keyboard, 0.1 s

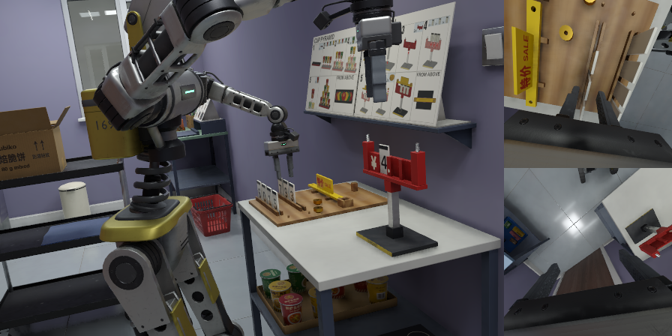R 210 58 805, 0 100 0, 16 0 99, 110. L 77 357 1542, 2 100 -9, -95 0 -30, 33. Base. Camera 465, -2 20 98, 99 11 0

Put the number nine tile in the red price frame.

L> f7
